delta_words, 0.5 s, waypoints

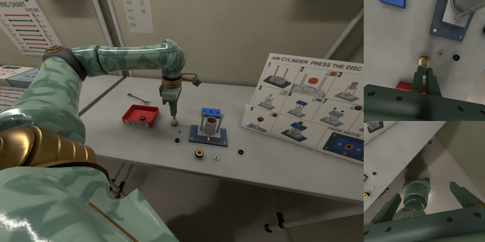R 398 132 23, 0 100 0, 75 0 -67, 110. L -33 321 389, 0 100 0, -17 0 -98, 9. Base. Head 42 44. Camera 395, 0 69 72, 100 0 0

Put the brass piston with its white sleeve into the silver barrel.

R right 0 tipaway 0 L right 26 up 57 near 12 tipaway 0 close 9 B500500500
